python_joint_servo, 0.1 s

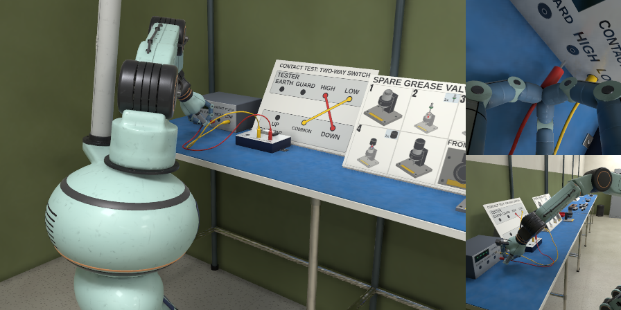R joints -67 68 53 -60 44 153, 380 668 39, 62 18 -77, 58 -76 30, 1, tips 0 -9 133, 7 3 130, -7 6 133. Torso joints 265. Base. Camera -330 -1082 513, 40 86 -30, 91 -42 0
arm.servo_j([-1.172, 1.185, 0.925, -1.044, 0.762, 2.665])
arm.gripper.move(0.001)
arm.move_thumb(0.000, -0.009, 0.133)
arm.move_index(0.007, 0.003, 0.130)
arm.move_middle(-0.007, 0.006, 0.133)
torso.move(0.265)
base.move(0.000, 0.000, 0.000)

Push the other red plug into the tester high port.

arm.servo_j([-1.172, 1.193, 0.902, -1.030, 0.770, 2.644])
arm.gripper.move(0.000)
arm.move_thumb(0.000, -0.004, 0.129)
arm.move_index(0.004, 0.002, 0.128)
arm.move_middle(0.000, 0.000, 0.128)
